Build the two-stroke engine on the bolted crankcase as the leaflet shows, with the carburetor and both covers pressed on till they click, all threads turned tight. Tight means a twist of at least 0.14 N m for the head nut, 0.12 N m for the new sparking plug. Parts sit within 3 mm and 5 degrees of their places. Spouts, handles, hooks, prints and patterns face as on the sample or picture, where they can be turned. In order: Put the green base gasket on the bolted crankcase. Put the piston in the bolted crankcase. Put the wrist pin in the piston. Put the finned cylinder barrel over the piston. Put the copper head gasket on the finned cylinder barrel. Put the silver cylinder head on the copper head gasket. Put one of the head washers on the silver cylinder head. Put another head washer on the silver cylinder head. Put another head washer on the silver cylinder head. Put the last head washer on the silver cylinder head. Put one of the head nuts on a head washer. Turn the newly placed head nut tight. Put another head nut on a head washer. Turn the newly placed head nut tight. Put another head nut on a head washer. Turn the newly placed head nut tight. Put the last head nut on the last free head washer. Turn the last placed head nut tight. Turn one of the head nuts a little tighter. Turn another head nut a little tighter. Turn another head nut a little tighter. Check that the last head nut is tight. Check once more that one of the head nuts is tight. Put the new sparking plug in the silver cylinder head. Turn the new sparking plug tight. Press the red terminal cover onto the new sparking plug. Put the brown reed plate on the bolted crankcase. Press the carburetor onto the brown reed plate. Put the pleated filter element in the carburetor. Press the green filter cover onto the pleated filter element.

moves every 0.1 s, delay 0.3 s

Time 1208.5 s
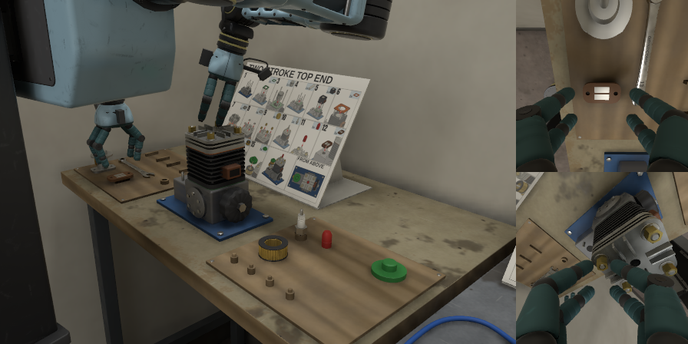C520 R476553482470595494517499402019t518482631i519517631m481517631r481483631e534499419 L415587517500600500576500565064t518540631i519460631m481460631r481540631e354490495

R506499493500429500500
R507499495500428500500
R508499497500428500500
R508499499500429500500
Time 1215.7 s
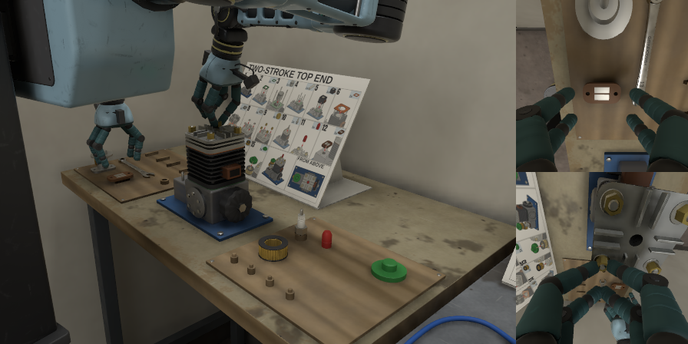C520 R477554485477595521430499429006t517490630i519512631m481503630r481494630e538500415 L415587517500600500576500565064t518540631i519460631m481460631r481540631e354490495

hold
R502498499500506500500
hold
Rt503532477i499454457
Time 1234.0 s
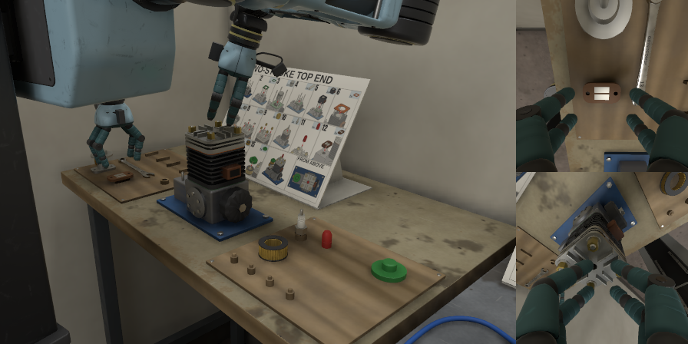C520 R484549468469595499505500400019t519482631i519518631m481518631r481482631e545500406 L415587517500600500576500565064t518540631i519460631m481460631r481540631e354490495

hold
hold
R501501498500498500500
R501503497500495500500
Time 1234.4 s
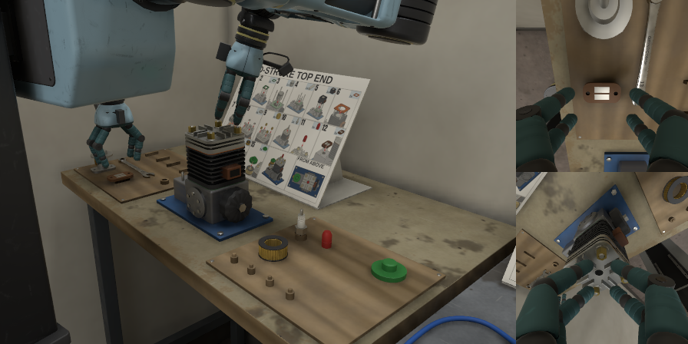C520 R486549470470595499506501400019t519482631i519518631m481518631r481482631e545499407 L415586517500600500576500565064t518540631i519460631m481460631r481540631e354490495

R500505497500493501500
R500507497500492501500
R500508497500494500500
R500509498
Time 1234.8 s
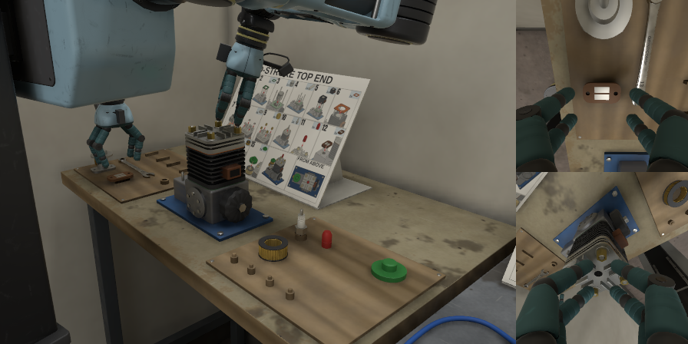C520 R486549470470595498510501400019t519482631i519518631m481518631r481482631e545499407 L415586517500600500576500565064t518540631i519460631m481460631r481540631e354490495

R500507498
R500505499
R500503498
hold
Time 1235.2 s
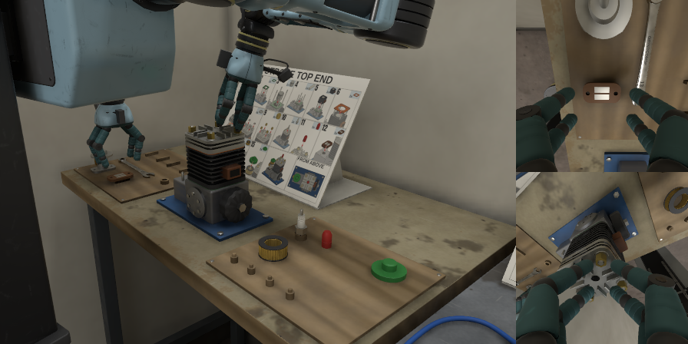C520 R486552469470595495516500401019t519482631i519518631m481518631r481482631e544501407 L415586517500600500576500565064t518540631i519460631m481460631r481540631e354490495

hold
hold
hold
hold
hold
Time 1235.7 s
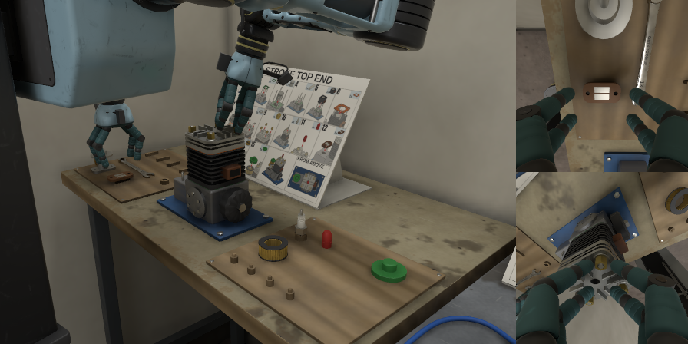C520 R486553469470595495516500401019t519482631i519518631m481518631r481482631e544501407 L415587517500600500576500565064t518540631i519460631m481460631r481540631e354490495

R501500498
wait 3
Rt500504500i500496500m500496500r500504500
R500499499
Rt500505500i500496500
Rt500499500i500496500m500496500r500504500
Ri500496500
Ri500496501m500496501r500504501
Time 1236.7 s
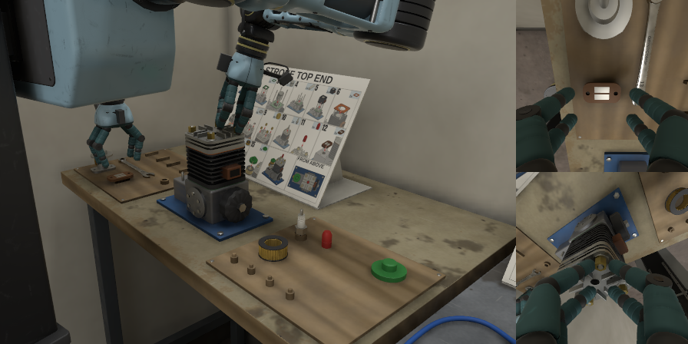C520 R486554469470595495516500401014t519485631i519515631m481515631r481485631e544501407 L415587517500600500576500565064t518540631i519460631m481460631r481540631e354490495

Ri500501500m500496500r500504500
Rm500496500r500504500
Rm500495500r500505500
Rm500496500r500504500
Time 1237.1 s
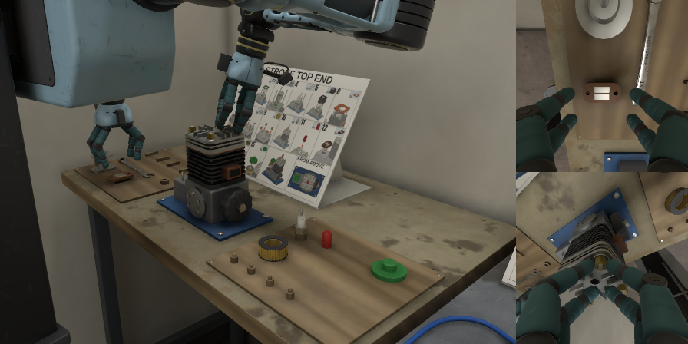C520 R486553469470595495516500401012t519484631i519512632m481511631r481489631e544501407 L415586517500600500576500565064t518540631i519460631m481460631r481540631e354490495

Rt500501500i500498500m500499500r500501500
Rt500515494i500477489m500480488r500520488
Rt500505500i500495500m500497500r500503500
Rt500504499i500492497m500492497r500508497
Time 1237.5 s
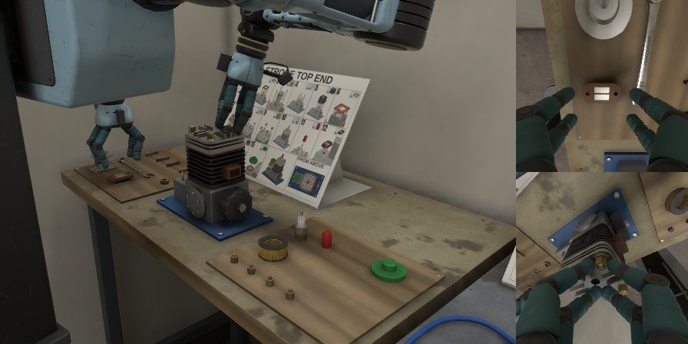C520 R486553469470595495516500401014t519484631i519514631m481507631r481493631e544501407 L415587517500600500576500565064t518540631i519460631m481460631r481540631e354490495

Rt500518491i500472483m500472482r500528482
Rt500530480i500457464m500458461r500542461
Rt500533476i500454456m500456453r500544453
R500499498500501500500m500456454r500544454
R501499498500503500500t499532478
R501499498500505500500
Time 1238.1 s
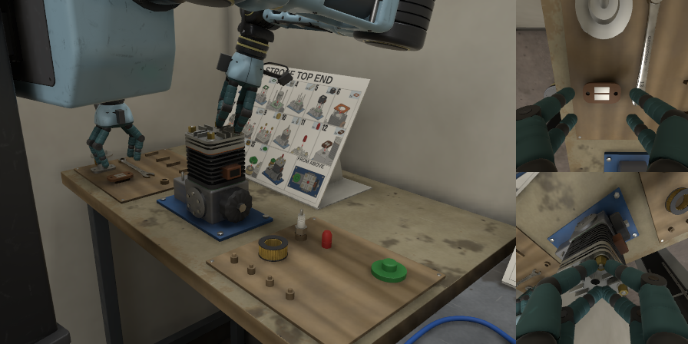C520 R486554469470595495516500401006t519488630i519510631m481504630r481495630e544501407 L415587517500600500576500565064t518540631i519460631m481460631r481540631e354490495

R501500498500506500500i500454456
R500500499500509500500
R500501500500512500500t501527481i500455457
R501503501500518501500i500460461
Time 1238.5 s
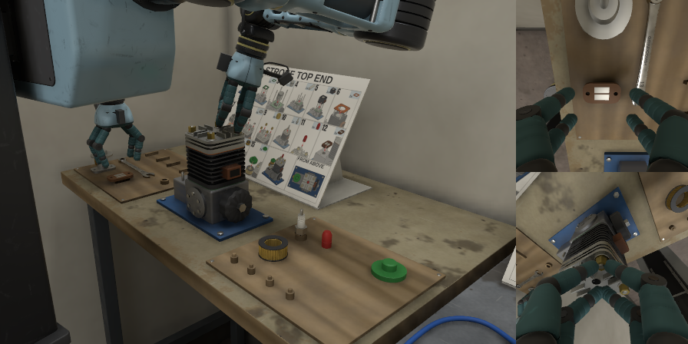C520 R486553470470595496513500401005t518489629i519510631m481504630r481496630e544501407 L415587517500600500576500565064t518540631i519460631m481460631r481540631e354490495

R501503501500523501500
R501503502500528501500
R502503502500531501500
R502503502500533501500
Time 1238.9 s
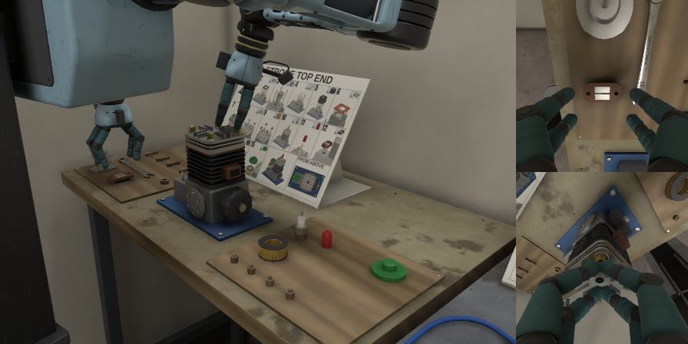C520 R486553470470595501497501400000t518492628i519505628m481504630r481496630e545501406 L415586517500600500576500565064t518540631i519460631m481460631r481540631e354490495

R503503502500535501500
R503503502500535500500
R504503502500535501500
R504503502500532501500
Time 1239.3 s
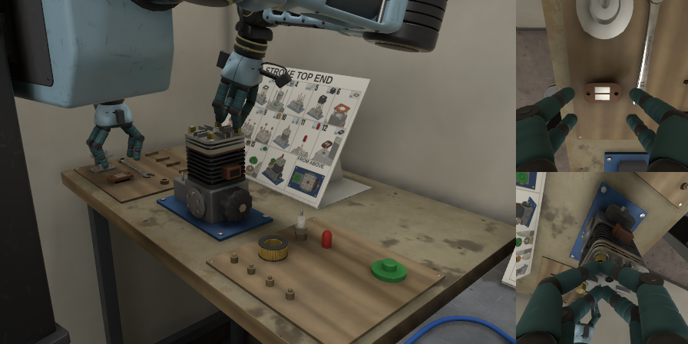C520 R486553471472595512462501408000t518492628i519505628m481504630r481496630e547501403 L415586517500600500576500565064t518540631i519460631m481460631r481540631e354490496

R504503501500529501500
R504503500500524500500
R504503500500519500500
R503503499500512500500
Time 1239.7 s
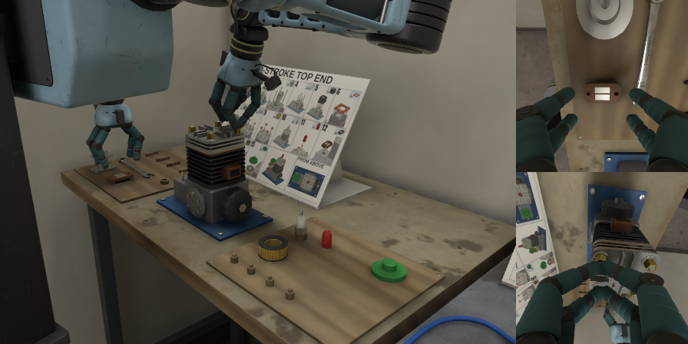C520 R487553473479595522429500429000t518492628i519505628m481504630r481496630e547502401 L414586517500600500576500565064t518540631i519460631m481460631r481540631e354490496

hold
hold
hold
hold
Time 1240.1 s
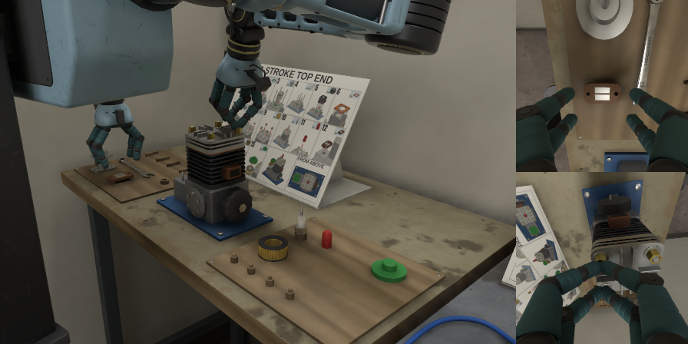C520 R487553473484595525417500445000t518492628i519505628m481504630r481496630e547502401 L414587517500600500576500565064t518540631i519460631m481460631r481540631e354490496

R503503499501504500500
R503503499501507500500
R503503499500512500500
R504503499500515500500
R504503499500515500500
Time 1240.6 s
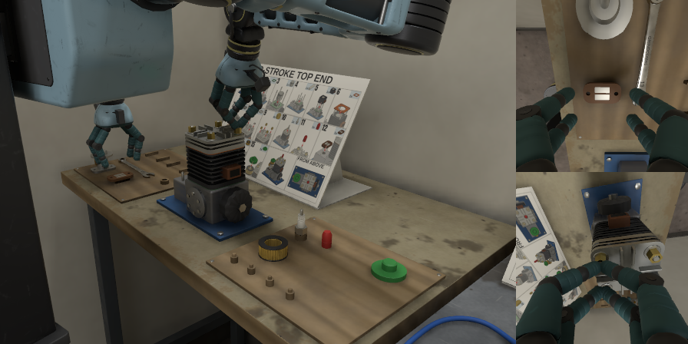C520 R488553473484595526416500446000t518492628i519505628m481504630r481496630e547502401 L415586517500600500576500565064t518540631i519460631m481460631r481540631e354490496

R504503499500513500500
Re500499501
hold
hold
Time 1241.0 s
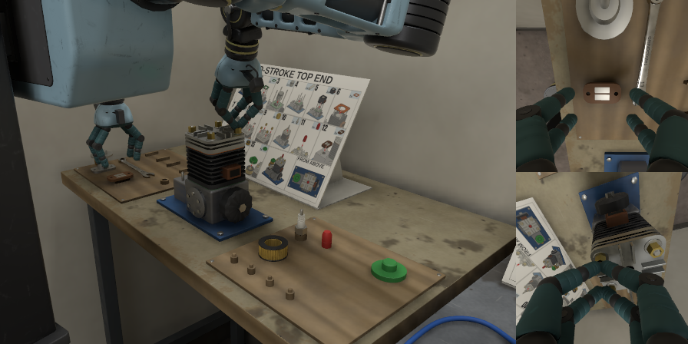C520 R488553474488595528409500459000t518492628i519505628m481504630r481496630e547503402 L415587517500600500576500565064t518540631i519460631m481460631r481540631e354490496

hold
R501500499500500500500
hold
hold
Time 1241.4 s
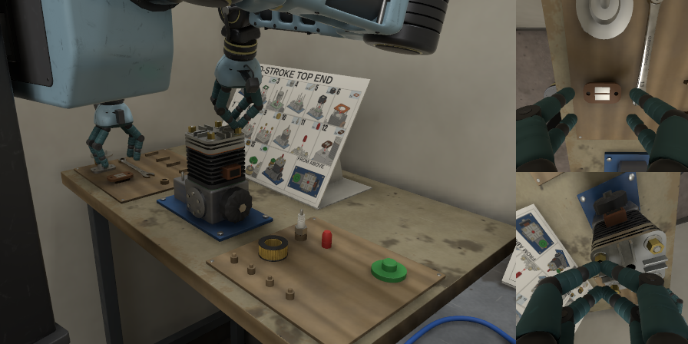C520 R488553474490595528407500464000t518492628i519505628m481504630r481496630e547502402 L415586517500600500576500565064t518540631i519460631m481460631r481540631e354490496

hold
R500499498500500500500
hold
Rm500457454r500543454
Rm500458454r500542454
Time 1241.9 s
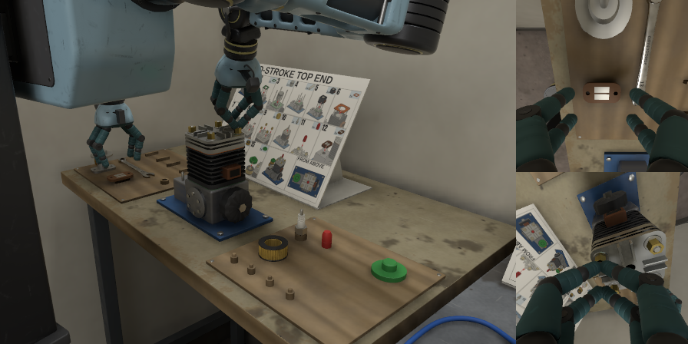C520 R488553474489595528407500464000t518492628i519505628m481504630r481496630e547502402 L415586517500600500576500565064t518540631i519460631m481460631r481540631e354490495

hold
Rt501525484i500464468m500463462r500537462
Rt501511494i500481487m500482484r500518484
Rt501496502i500504501m500508499r500492499
Rt500491503i500513503m500518502r500482502
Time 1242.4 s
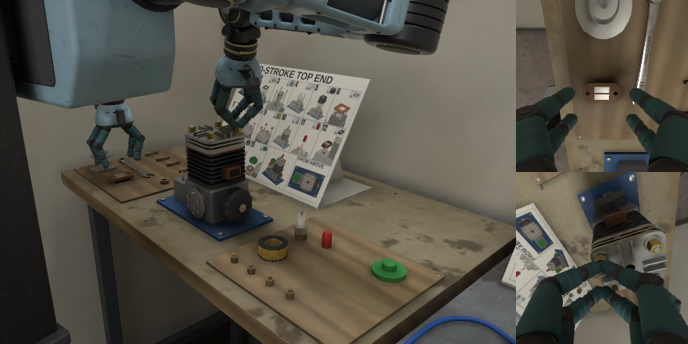C520 R488553474489595528407500463000t518492628i519505628m481504630r481496630e547502402 L415586517500600500576500565064t518540631i519460631m481460631r481540631e354490495

Rt500489503i500515503
Rt500489503i500511502m500511502r500489502
Rt500495502i500504501m500504501r500496501
R500500499t500500501m500500501r500500501
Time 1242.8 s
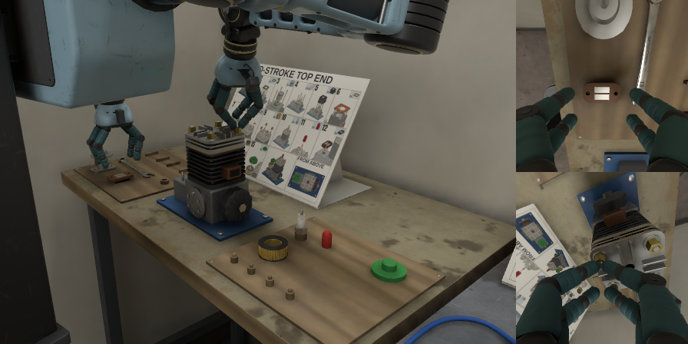C520 R488552474489595528407500464008t518487629i519511630m481514630r481486629e547502403 L415586517500600500576500565064t518540631i519460631m481460631r481540631e354490495

R500500499
Rt500502499m500498500r500502500
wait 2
Rm500499500r500501500
Rm500499500r500501500
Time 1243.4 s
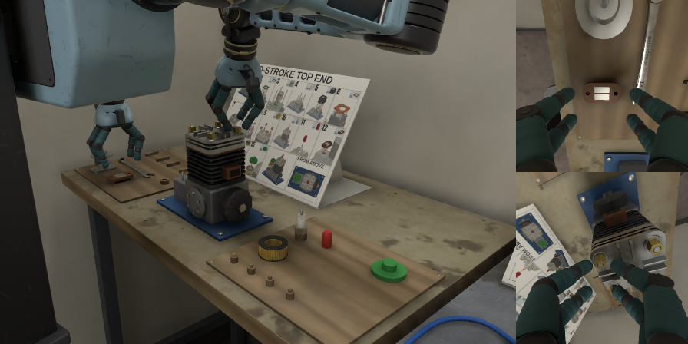C520 R488553474489595528407500464020t518482631i519518631m481519631r481480631e547502403 L415586517500600500576500565064t518540631i519460631m481460631r481540631e354490495

Rr500501500
Rm500499500r500501500
Rm500499500r500501500
R502498498501501500500
R502495498
R501488498501497500500
R498482498501490500500
R491482498500478500500
R485487497500468500500
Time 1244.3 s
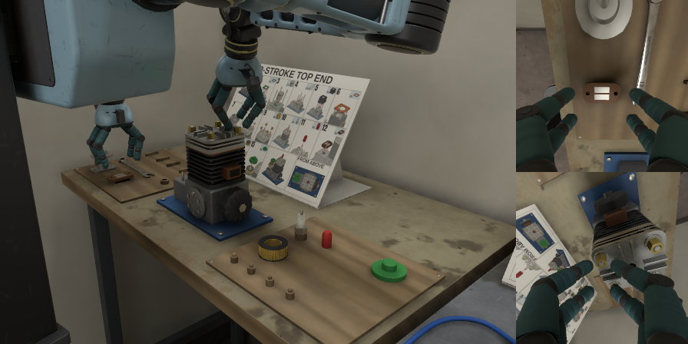C520 R489552474489595529407500464020t518482631i519518631m481518631r481482631e547502402 L415586517500600500576500565064t518540631i519460631m481460631r481540631e354490495

R479494497500459500500
R477499497500455500500
R475503497500452500500
R475504496500451501500
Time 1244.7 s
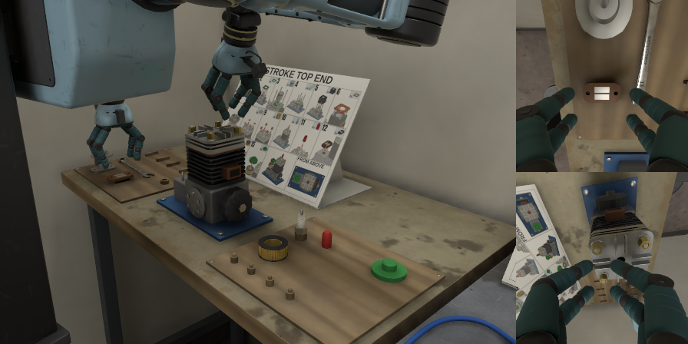C520 R485547473482595525420501441020t518482631i519518631m481518631r481482631e547500403 L415586517500600500576500565064t518540631i519460631m481460631r481540631e354490495

R474505496500451501500
R474505496501453501500
R473504496501456500500
R473502496501461500500
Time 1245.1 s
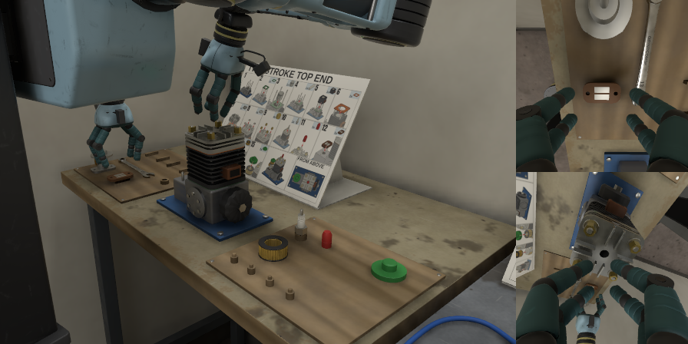C520 R476548472472595511464500407020t518482631i519518631m481518631r481482631e543500408 L415586517500600500576500565064t518540631i519460631m481460631r481540631e354490495

R477500496501471500500
R483499497500480500500
R490499497
hold
